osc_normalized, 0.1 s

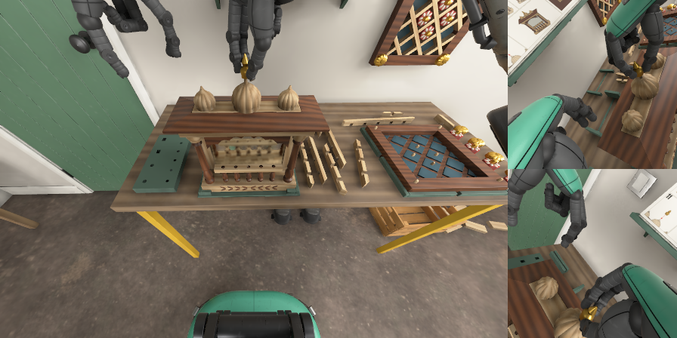R 479 12 314, 8 16 -98, 85 51 15, 9, tips 14 34 124, 24 58 125, 6 58 125, -10 43 56, -22 42 50. L 481 165 328, -2 -11 -99, -78 62 -5, 72, tips 15 -3 124, 24 -90 125, 6 -91 125, -10 -41 66, -21 -39 59. Base. Head 0 38. Camera 181 0 423, 63 0 -78, 0 -100 0

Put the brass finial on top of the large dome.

[0.001, 0.000, -0.014, 0.000, 0.000, 0.000, 1.00, 0.000, 0.000, 0.000, 0.000, 0.000, 0.000, 0.000, 0.000, 0.000, 0.000, 0.000, 0.000, 0.000, 0.000, 0.000, 0.000, 0.000, 0.000, 0.000, 0.000, 0.000, -0.50, 0.000, 0.000, 0.000, 0.000, 0.000, 0.000, 0.000, 0.000, 0.000, 0.000, 0.000, 0.000, 0.000, 0.000, 0.000, 0.000, 0.000, 0.000, 0.000, 0.000]
